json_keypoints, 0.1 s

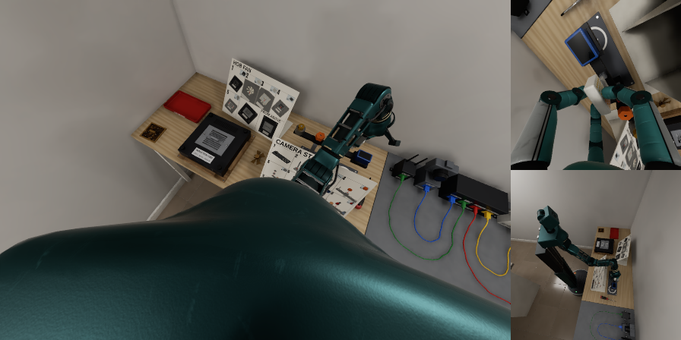R 540 -324 1126, 13 -5 -99, -11 99 -7, 22, tips 0 -20 153, 16 9 150, -17 10 152. Base. Camera 89 10 1691, 40 7 -91, 17 -99 0
{"arm": {"points": [524.6, -317.6, 1245.3, 542.3, -345.1, 1127.9, 537.6, -303.0, 1125.0], "thumb": [0.0, -19.7, 152.6], "index": [16.3, 9.4, 149.6], "middle": [-17.4, 10.0, 152.4]}, "base": [0.0, 0.0, 0.000]}

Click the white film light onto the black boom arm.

{"arm": {"points": [527.1, -312.4, 1229.2, 543.5, -331.7, 1111.1, 538.7, -304.5, 1109.2], "thumb": [0.0, -10.4, 148.9], "index": [-2.3, -1.4, 138.1], "middle": [-4.3, 2.1, 145.6]}, "base": [-0.1, 0.0, 0.000]}
